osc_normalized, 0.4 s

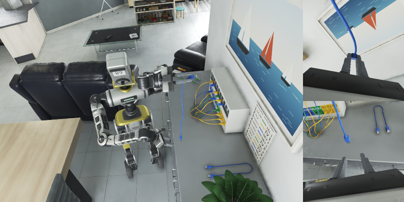R 460 171 1091, 0 71 -70, 100 -1 0, 40. L 512 266 1598, 34 94 8, -68 19 70, 15. Base. Camera 1159 -44 2114, -73 14 -67, 28 96 -10

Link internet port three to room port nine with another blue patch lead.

[-0.059, 0.308, -0.010, 0.072, 0.034, -0.070, 0.28, 0.000, 0.000, 0.000, 0.000, 0.000, 0.000, 1.00, 0.000, 0.000, 0.000]
